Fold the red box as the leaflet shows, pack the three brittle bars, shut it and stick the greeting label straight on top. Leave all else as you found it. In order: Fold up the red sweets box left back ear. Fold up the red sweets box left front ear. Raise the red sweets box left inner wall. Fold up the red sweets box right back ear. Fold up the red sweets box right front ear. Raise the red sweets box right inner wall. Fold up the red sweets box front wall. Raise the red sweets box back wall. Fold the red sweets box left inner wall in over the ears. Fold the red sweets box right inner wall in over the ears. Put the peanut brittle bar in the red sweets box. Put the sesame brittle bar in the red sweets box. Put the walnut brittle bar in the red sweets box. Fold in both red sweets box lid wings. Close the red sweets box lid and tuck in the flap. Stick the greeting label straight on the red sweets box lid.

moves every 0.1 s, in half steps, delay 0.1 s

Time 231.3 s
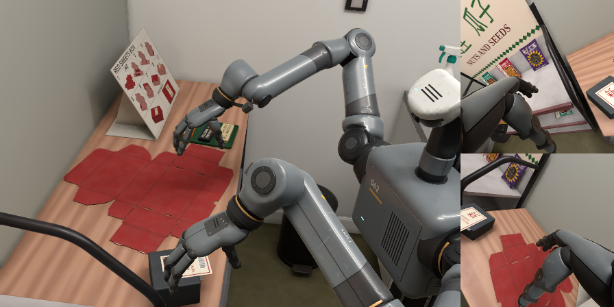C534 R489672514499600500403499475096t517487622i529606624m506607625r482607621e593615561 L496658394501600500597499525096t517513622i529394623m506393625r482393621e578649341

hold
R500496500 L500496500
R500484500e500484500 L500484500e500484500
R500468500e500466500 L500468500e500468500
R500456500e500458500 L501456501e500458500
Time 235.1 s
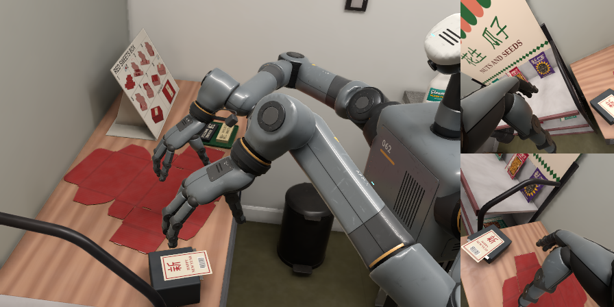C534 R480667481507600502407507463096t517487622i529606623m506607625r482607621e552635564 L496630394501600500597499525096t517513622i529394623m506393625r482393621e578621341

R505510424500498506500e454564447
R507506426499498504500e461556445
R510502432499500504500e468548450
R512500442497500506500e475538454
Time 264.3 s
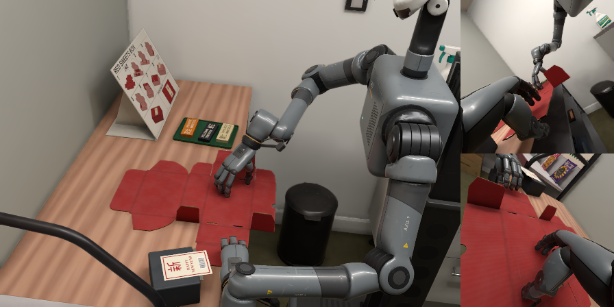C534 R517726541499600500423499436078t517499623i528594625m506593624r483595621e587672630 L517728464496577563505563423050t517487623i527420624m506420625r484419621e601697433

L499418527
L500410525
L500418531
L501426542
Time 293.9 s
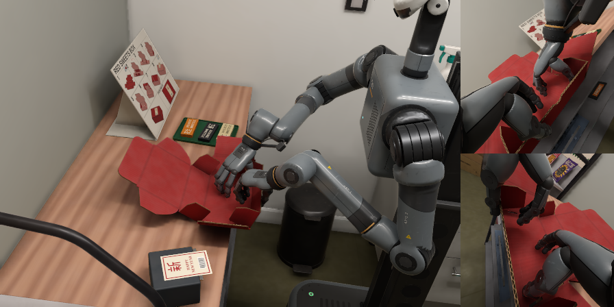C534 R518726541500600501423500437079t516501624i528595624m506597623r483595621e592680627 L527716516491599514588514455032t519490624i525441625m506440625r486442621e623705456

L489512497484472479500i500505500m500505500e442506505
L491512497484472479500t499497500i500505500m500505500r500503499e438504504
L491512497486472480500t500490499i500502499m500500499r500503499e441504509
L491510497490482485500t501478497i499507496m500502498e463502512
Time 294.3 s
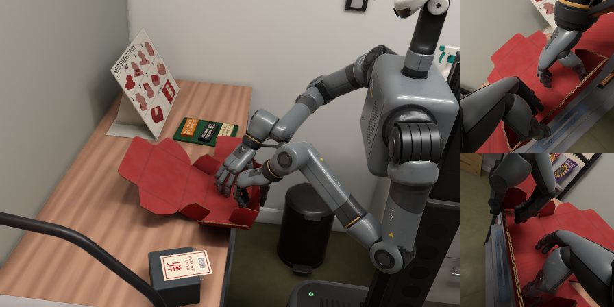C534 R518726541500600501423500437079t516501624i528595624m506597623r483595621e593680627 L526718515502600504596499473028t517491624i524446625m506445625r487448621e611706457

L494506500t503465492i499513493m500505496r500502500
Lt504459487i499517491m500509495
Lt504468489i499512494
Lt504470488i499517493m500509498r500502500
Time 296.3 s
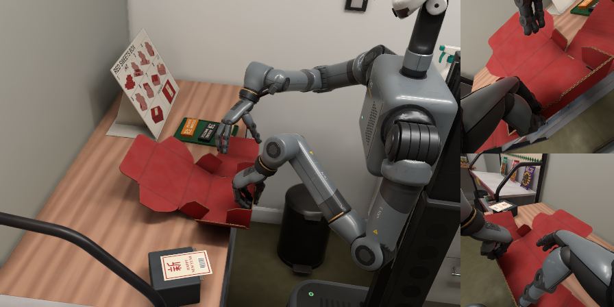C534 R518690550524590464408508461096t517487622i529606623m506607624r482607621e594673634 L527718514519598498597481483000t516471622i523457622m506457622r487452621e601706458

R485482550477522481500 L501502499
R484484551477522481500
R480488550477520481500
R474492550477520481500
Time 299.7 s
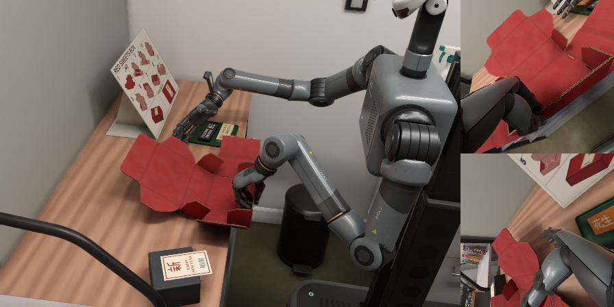C534 R481701587498504400425566504096t517465607i532630607m506631607r480629605e592682625 L527718514520598497597480483000t516471623i523457622m506457621r487452621e601706457

R508508486496498499500t500507508i498486511m500489510r501489510
R507510467t500511508m500488509r501488510
R495508445t500506504i499494504m500494504r501494504
R486504431499500499500t500503502i500497502m500496503r500496502
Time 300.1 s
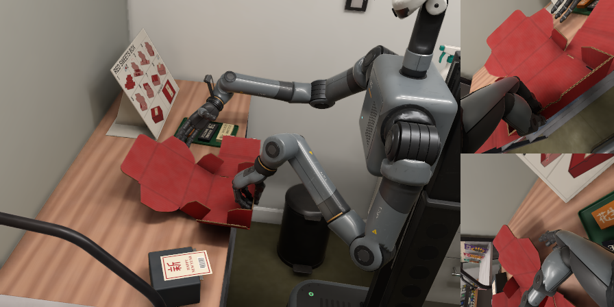C534 R482702582499502400425567502096t517473615i530618617m506620617r481619614e593683624 L527718514520598497597480483000t516471623i523457622m506457621r487452621e601706457

R483502428t500501501
R498498442499498507500i500499500r500499501e497506489 L497500500
R524486473499492521500t500501500e520510503 L496500501
R542480499502490530500t500498499i500497501m500498500r500497502 L490498510
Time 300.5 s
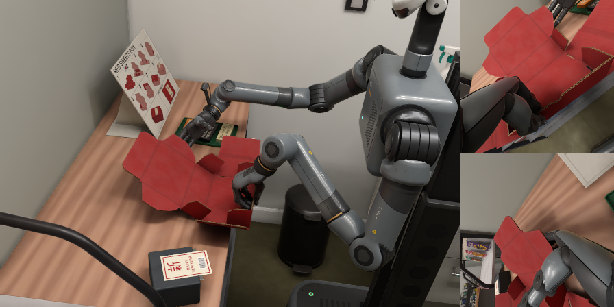C534 R480703569500501400424565500096t517476617i530616618m506618619r481617615e591685620 L527718514520598497596480483000t516471623i523457622m506457621r487452621e601706458

R545482511505492532500t500502501i500495503m500497501r501493504 L482498519
R540490511506494531500t500502501 L469500526e461496512
R531502508508498530500i500496502 L461500532e442488502
R523514505509504528500t500499499i500504498m500502499r499505497 L455500535e441486509
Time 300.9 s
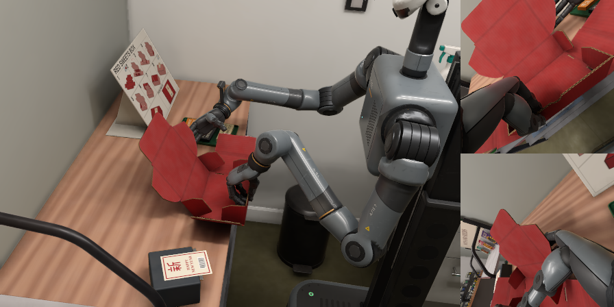C534 R490699570506505400411546497096t517476617i530612620m506615619r482611619e600688622 L523718517520598497596480483000t516471623i523458622m506458621r487452621e596705460

R517524500509508525500t500500499i501506497r499507496 L454500536e448488519
R517534494510512524500i501506496 L462500533e452486512
R521544484510516524500r500502499 L475500523e462486499
R521542478509516517500 L486504512e479490496
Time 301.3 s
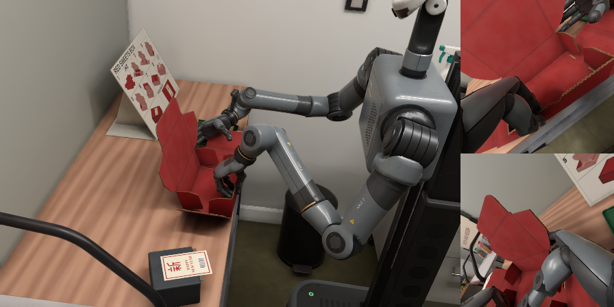C534 R493705570498514401404527506096t517477617i530617617m506617619r481617615e609693620 L513718525520598497596479483000t516471623i523458622m506457621r487452621e583702462

R514532483504510504500t500499500 L494510503e496498496
R507522490500504497500i500499501 L500514500e503502497
R501514496500502497500i500498502 L500514500
hold
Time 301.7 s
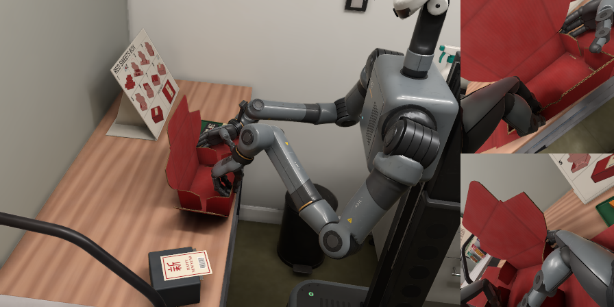C534 R497712567489517402403521515096t517477617i531619615m506617619r481617615e616696617 L512718526520598497597480483000t516471623i523458622m506458621r487452621e581701461

Ri500497502
Ri500496502
R503504500501502501500t500498499i500499500m500503498r500502498
R516508504506508508500
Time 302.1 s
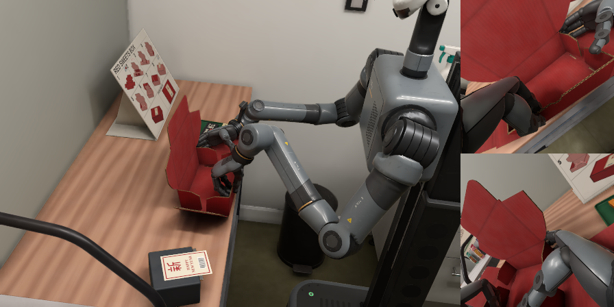C534 R497712568488517402403520515096t517477617i530618617m506617618r481617615e616696617 L512718526520598498596480483000t516471623i523458622m506458621r487452621e581701461

R521512504506512514500t500498499m500502499
R517516503503508517500 Lt507465485m500509494
R508516500503502514500 Lt504480494i499510495m500505497
Rt498498499 Lt500498500i500501500m500501500
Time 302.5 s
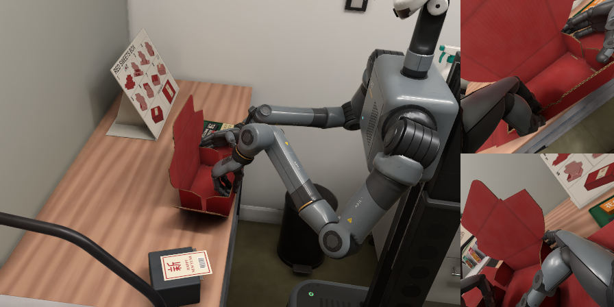C534 R500714568480519404403510522096t521475616i531620615m506620617r481619613e623698615 L512718526520598498596480483000t516471623i523458622m506458621r487452621e581701461

R501512499t494498499i500497502 Lt500501500i500499500m500499500r500499500
Rt492498499 Lt500500499i500498501m500498500r500498500
Rt490499499i500496502 Lt500500499i500495502m500497500r500497500
Rt489501500 Lt500500499i501493502m500497500r500496500
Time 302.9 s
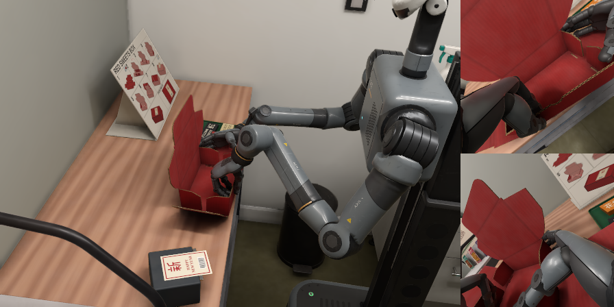C534 R500715568480519404403509522096t523472615i531620615m506620617r481619613e623698615 L512720527520598497596480483001t515475623i523458622m506457621r487451621e581701461

Rt488501500 Lt501505500i501484500m500487502r499492500
Rt487502500i500496502 Lt501510501i502477502m500478503r498481501
Rt489499498m500499500r500499501 Lt501507501r499485500
Rt494502501m500498501r501494504 Lt501501501i501487501m500488502r499490500
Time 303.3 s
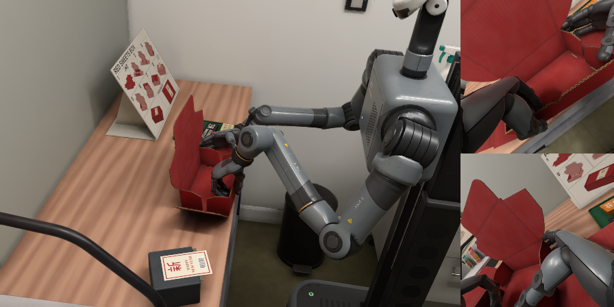C534 R500715568480519404403510522096t521474616i530619616m506620617r481619613e623698615 L512720526520598497596480483025t516481623i525440624m506439623r486437621e581701461

R503510500t495508503i500494502m500496501 Lt500497500m500495501r500496500
Rt495511505i500493503m500496501 Lt500495500
Rt495505502i500495503m500498501 Lt500495500i500499500
Rt495509502i499492505m500494504 Lt500496500m500499500
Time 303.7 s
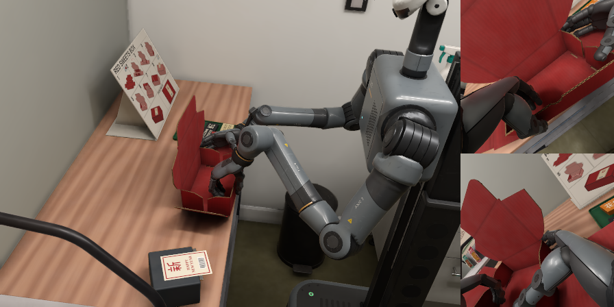C534 R500715568480520404403509522096t522479619i530615617m506616618r481614617e623698615 L512720526520598497596480483031t517479623i525432624m506432624r485431621e581701461

Rt495507501r500499500
Rt494505501m500495503 Lt500498500
Rt494501500i500495503m500498502
Rt494500500i500497502m500499501r500501500 Lt500497500
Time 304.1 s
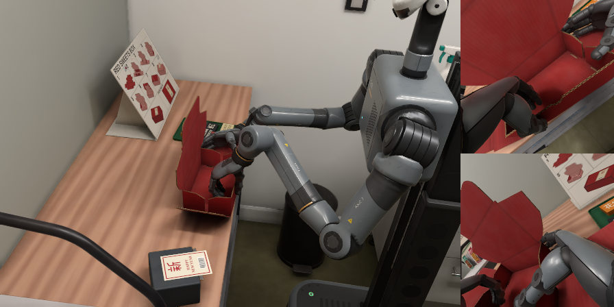C534 R500715568480519404403509522096t523483619i530612620m506611622r481613617e623698615 L512720526520598497596480483030t516478624i525431624m506431624r485431621e581701461

Rt494499499i500497501 L497498500t501496500
L497482500
Ri500497501 L497464500t501495499
L499442501
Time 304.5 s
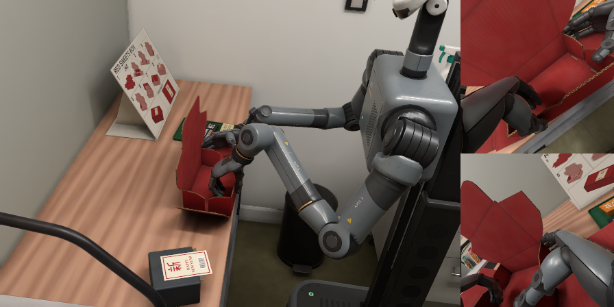C534 R500715568479519404403509523096t523482619i530612620m506611622r481614617e623698615 L512717526520598497596480483030t517477624i525431624m506431624r485431621e581701461

L500428500t500495499
Rt494499499 L508430494507510507500
L521440487513520515500t499500500
Ri500498501 L527444481516524518500t500502500
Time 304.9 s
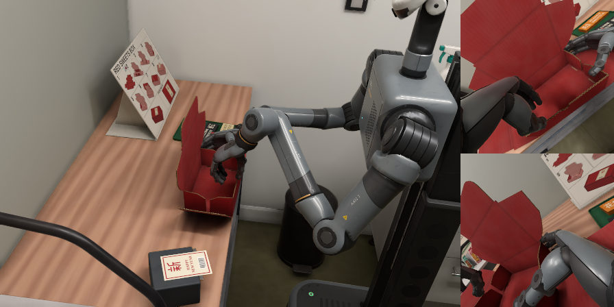C534 R500715568480519404403509522096t523481618i530613620m506611622r481614617e623698615 L512705526518598499596482479025t517473623i525431624m506431624r485431621e577700463

L527446478517526520500
L515452470517526520500
L505460460517526520500
L492472448517524520500
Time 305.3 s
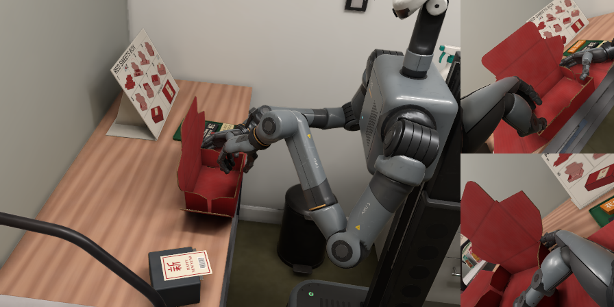C534 R500715568480519404403509522096t523480618i530613620m506611622r481614617e623698615 L517692520502599512591503458027t517475623i525431624m506431624r485431621e584701455

L484486439517524520500
L476494438517526520500
L474496438516526521500
L472498437514524520500
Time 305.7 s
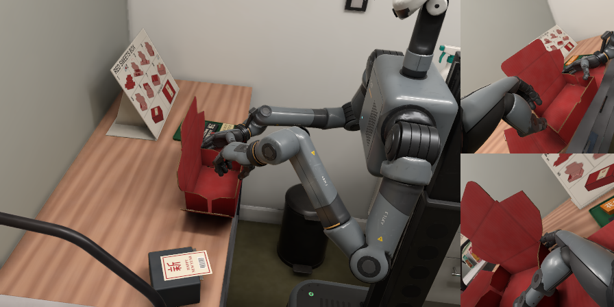C534 R500715568480519404403509522096t523480618i530613620m506611622r481614617e623698615 L513688508490596526579523443027t517475623i525431624m506431624r485431621e595702445

L472498437516524518500
L474498438517524520500
L474500438517526520500
L474506438517526520500
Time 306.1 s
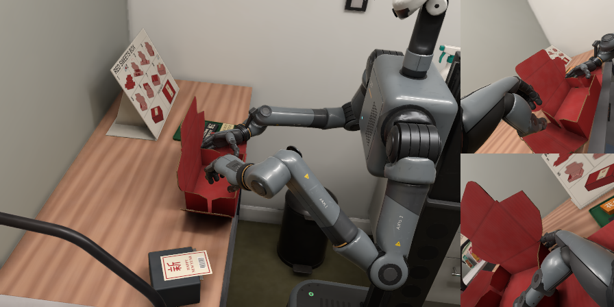C534 R500715568480519404403509522096t523480618i530613620m506611622r481614617e623698615 L507687496483591538565540435027t517475623i525431624m506431624r485431621e602700439

L476512438517526520500
L483520437517526520500e496500501
L489530439517524520500
L491540446516524521500
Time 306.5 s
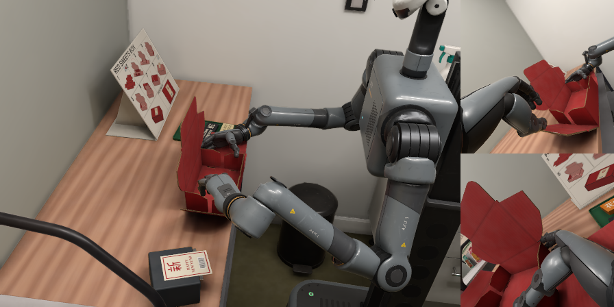C534 R500715568480520404403509522096t523480618i530613620m506611622r481614617e623698615 L502690480478580556541559431027t517475623i525431624m506431624r485431621e602699437

L492548453514526520500
L497554469512518514500
L500560483507510507500
L501562493
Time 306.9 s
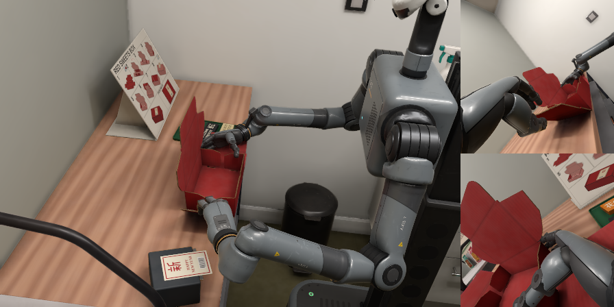C534 R500715568480520404403509522096t523479618i530613620m506611622r481614617e623698615 L501699472477571566524570433027t517475623i525431624m506431624r485431621e599699438

L503560500
L501552504
L500540506
L500522506
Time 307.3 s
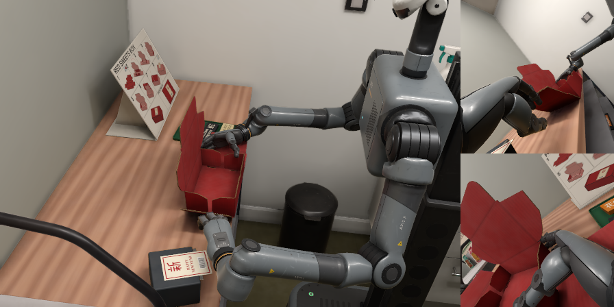C534 R500715568480520404403509522096t523479618i530613620m506611622r481614617e623698615 L502713472478570568522571433027t517475623i525431624m506431624r485431621e599701440

hold
hold
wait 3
L500500500
L501498499
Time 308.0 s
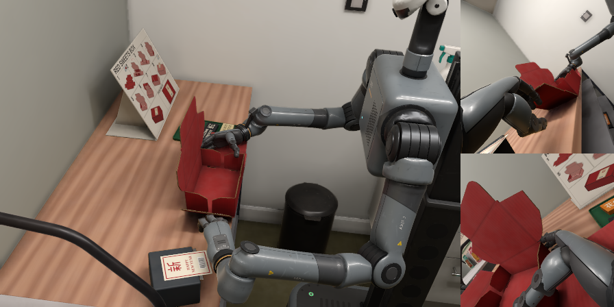C534 R500715568480520404403509522096t523479618i530613620m506611622r481614617e623698615 L502714472478570568522571433027t517475623i525431624m506431624r485431621e600701441

hold
hold
hold
L513502513t500505500i500495500m500495500r500495500
L524500527500502500500t500506500i501494500m500494500r499494500
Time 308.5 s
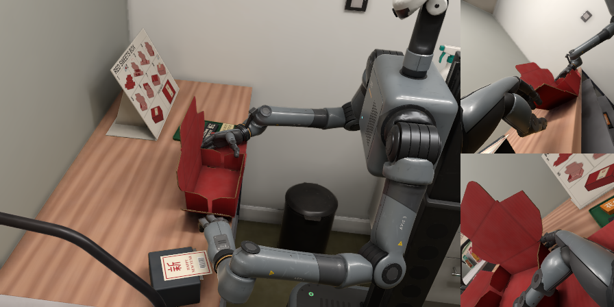C534 R500715568480520404403509522096t523479618i530613620m506611622r481614617e623698615 L502714472478570568522571433027t517475623i525431624m506431624r485431621e600701441

L512486534500508500500
L491470538500512500500t500503500
L481464543500514500500
L479462544497516500500
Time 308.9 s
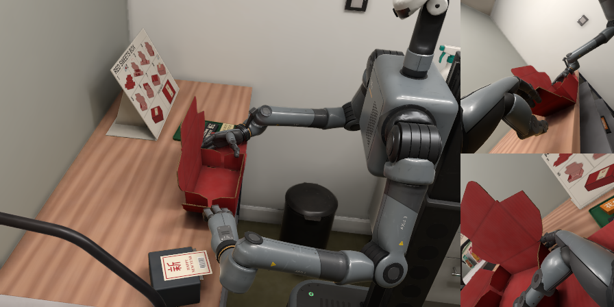C534 R500715568480520404403509522096t523480618i530613620m506611622r481614617e623698615 L504711479481570569518571432039t517481623i526426624m506425624r485425621e600701442

L477456558493522499500
L476450574487526499500
L486460581482528499500
Rt494503501i500496501 L496474582479530499500
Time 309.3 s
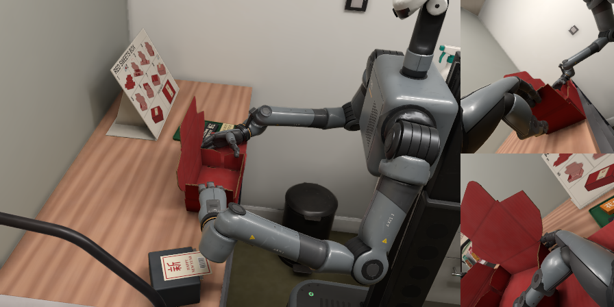C534 R500715568480520404403509522096t523479618i530613620m506611622r481614617e623698615 L501703489491573568509568427040t517481623i526425624m506425624r485425621e588698442

R503506500t494510504i499492503m500497501r500498501 L501492576476528499500
R506506500t494519505i499487504m500494501r500497501 L500506569473524502500
Rt495527506i499484505m500492501r500496501 L498522557469516503500
Rt495521504i499488503r500497501 L498530542468506505500
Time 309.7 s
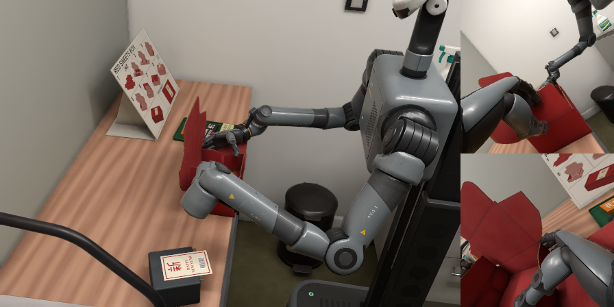C534 R501715568480520404403509522096t523485620i529608621m506609623r481613618e624698615 L500699508506585552490552415040t517481623i526426624m506425624r485425621e574693444

Rt494514503i500491504m500493503r500499500 L499522521480502503500
Rt494505503m500494502r500501500 L499508507
Rt493498501i500495502m500496501 Li500499500
Rt494492499i500498501m500500499r500502500 Li500498501
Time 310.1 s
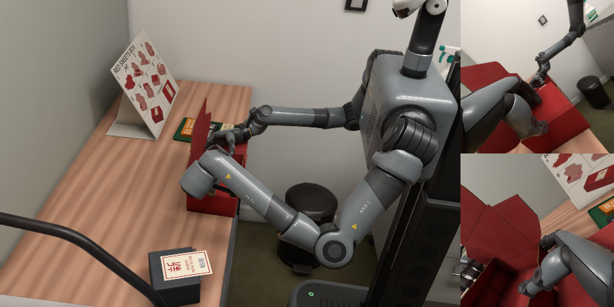C534 R501715569480520404403509522083t523503625i529602625m506602625r482610618e624698615 L500704513506592538486539409039t517481623i526426624m506425624r485425621e570692445

Rt495496499i500495500m500497499
Rt495496499i500496500m500497500
Rt497498499i500497500
Rt498497499r500499500 Li500498500
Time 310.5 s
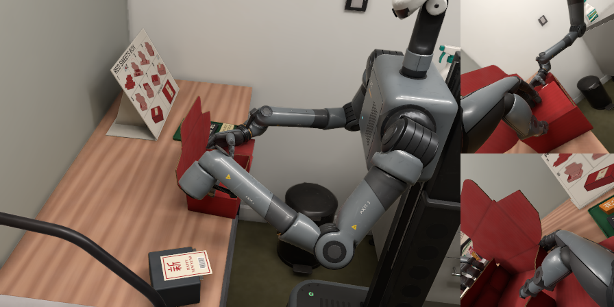C534 R501716568480520404403509522084t519498625i528598625m506599624r481613618e624698615 L500704513506592538486539409040t517482623i526425625m506425624r485425621e570692445

Ri500499500m500499500
hold
Rr500501500
Rt498499500
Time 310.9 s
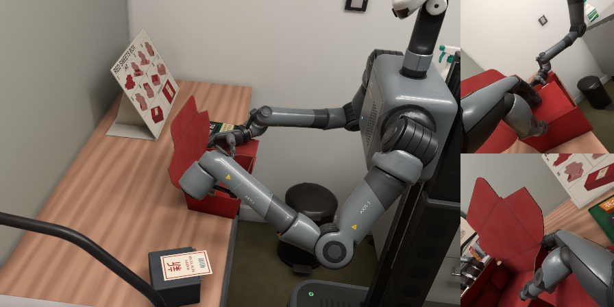C534 R501716568480519404403509522086t519496624i528598625m506597625r482611618e624698615 L500704513506592539486539409040t517482623i526425625m506425624r485425621e571692445

Li500499500
L499504501496502501500
Rr500499500 L496512501490510502500
Rt499499500i500503500m500503500r501488503 L493518502487516502500
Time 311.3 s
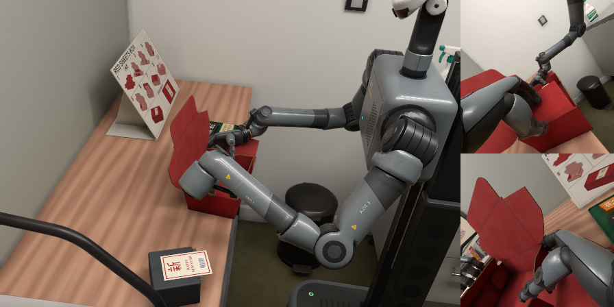C534 R501716568480520404403509522087t518494624i528598625m506597625r481613618e624698615 L500704513506593538485538409041t517482623i526424625m506425624r485425621e570691445

Rt500493498i501506500m500509500r501494503 L493522502486520503500i500501500
Rt500488495i502515495m500514497r500502500 L494526503482516505500i500502500
Rt500490496i501514494 L497530503477504506500i500504500
Ri501508496 L499528501477496506500i500504500
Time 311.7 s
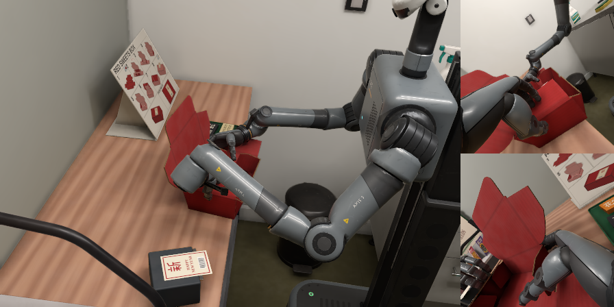C534 R501716568480519404403508522096t517489622i529605623m506606624r482607620e624698614 L499708513508596527473528408042t517482623i526422625m506425624r485425621e564688447

Ri500500499m500501500 L500520500
Ri500497501 Lm500499502
Li500501500m500498502
Ri500499501
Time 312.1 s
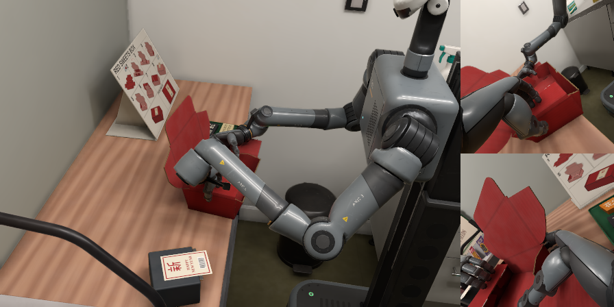C534 R501716568480519404403508522096t517483620i530612620m506611622r482611619e624698614 L499709513505598519474519405039t517482623i526425625m506426623r485425621e564687446

R497502500 Lm500497503
R496500501499500496500 L499518499494500500500
R497492506493502482500
R497486509490504470500t500496497i500504497m500505497r500505497 Lm500496503
R494486509491504469500t500489495i501510493m500510493r499508494
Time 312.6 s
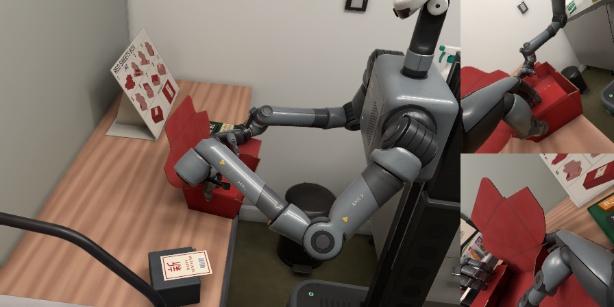C534 R501715568481518404404514522096t517483620i530611621m506611623r482611619e624698616 L499709513504598519473519406039t517482623i526425625m506426623r485425621e564687446

R496490504495504476500t500486492i502515490m500511492r499511492 Lm500495503
R501496499t500485489i502515488m500512490r499513490 Lm500495504
R507502496m500511491r499509493
R510504496500502503500r499508493 Lm500494504
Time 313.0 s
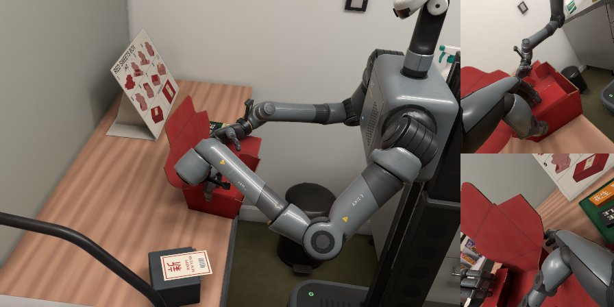C534 R501712569481518403408531524096t517476616i531623613m506621615r481621612e624696619 L499709513504598518473519406039t517482623i526425625m506426623r485425621e564687446

R510504496m500504497
R508504497t500494494 Li500499500
R508504497501502501500t500498498 Lm500493504
R507504496501502504500
